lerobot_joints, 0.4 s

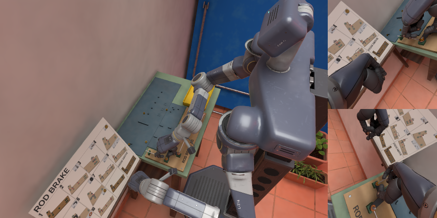R joints -3 44 -88 94 12 -76 62, 336 157 47, 0 -1 -100, 81 58 0, 8, tips 17 31 106, 18 63 108, 7 43 74, -10 40 66, -21 39 59. L joints -66 -50 76 111 66 -60 -29, 362 338 66, -1 0 -100, -90 43 1, 0, tips 21 -44 80, 18 -47 124, 6 -44 74, -10 -40 66, -22 -39 60. Torso joints 658. Base. Camera 138 635 1005, 26 -59 -76, -92 -39 0
{"right_j1.pos": -3.5, "right_j2.pos": 43.9, "right_j3.pos": -87.6, "right_j4.pos": 94.2, "right_j5.pos": 11.8, "right_j6.pos": -76.1, "right_j7.pos": 61.5, "right_grip.pos": 8, "right_thumb_x.pos": 17.1, "right_thumb_y.pos": 30.6, "right_thumb_z.pos": 106.1, "right_index_x.pos": 18.0, "right_index_y.pos": 63.4, "right_index_z.pos": 108.1, "right_middle_x.pos": 6.6, "right_middle_y.pos": 43.3, "right_middle_z.pos": 74.4, "right_ring_x.pos": -9.7, "right_ring_y.pos": 39.9, "right_ring_z.pos": 65.7, "right_little_x.pos": -21.4, "right_little_y.pos": 39.0, "right_little_z.pos": 59.5, "left_j1.pos": -65.8, "left_j2.pos": -50.3, "left_j3.pos": 76.4, "left_j4.pos": 110.7, "left_j5.pos": 65.6, "left_j6.pos": -60.3, "left_j7.pos": -29.4, "left_grip.pos": 0, "left_thumb_x.pos": 21.0, "left_thumb_y.pos": -44.3, "left_thumb_z.pos": 80.2, "left_index_x.pos": 17.7, "left_index_y.pos": -47.0, "left_index_z.pos": 124.3, "left_middle_x.pos": 5.8, "left_middle_y.pos": -43.6, "left_middle_z.pos": 74.3, "left_ring_x.pos": -9.9, "left_ring_y.pos": -40.2, "left_ring_z.pos": 66.2, "left_little_x.pos": -22.2, "left_little_y.pos": -38.5, "left_little_z.pos": 59.7, "t1.pos": 657.7, "forward.pos": 0.0, "left.pos": 0.0, "turn_left.pos": 0.0}

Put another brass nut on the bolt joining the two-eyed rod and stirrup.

{"right_j1.pos": -1.8, "right_j2.pos": 44.1, "right_j3.pos": -86.1, "right_j4.pos": 92.4, "right_j5.pos": 11.0, "right_j6.pos": -76.5, "right_j7.pos": 63.1, "right_grip.pos": 11, "right_thumb_x.pos": 17.1, "right_thumb_y.pos": 28.6, "right_thumb_z.pos": 106.1, "right_index_x.pos": 17.0, "right_index_y.pos": 65.4, "right_index_z.pos": 107.1, "right_middle_x.pos": 6.6, "right_middle_y.pos": 43.6, "right_middle_z.pos": 74.1, "right_ring_x.pos": -9.7, "right_ring_y.pos": 40.2, "right_ring_z.pos": 65.5, "right_little_x.pos": -21.4, "right_little_y.pos": 39.0, "right_little_z.pos": 59.5, "left_j1.pos": -65.9, "left_j2.pos": -50.3, "left_j3.pos": 76.3, "left_j4.pos": 110.7, "left_j5.pos": 65.5, "left_j6.pos": -60.3, "left_j7.pos": -29.4, "left_grip.pos": 0, "left_thumb_x.pos": 20.9, "left_thumb_y.pos": -44.1, "left_thumb_z.pos": 80.4, "left_index_x.pos": 17.6, "left_index_y.pos": -47.6, "left_index_z.pos": 124.8, "left_middle_x.pos": 5.8, "left_middle_y.pos": -43.5, "left_middle_z.pos": 74.2, "left_ring_x.pos": -9.9, "left_ring_y.pos": -40.2, "left_ring_z.pos": 66.2, "left_little_x.pos": -21.9, "left_little_y.pos": -38.5, "left_little_z.pos": 59.9, "t1.pos": 658.2, "forward.pos": 0.0, "left.pos": 0.0, "turn_left.pos": 0.0}
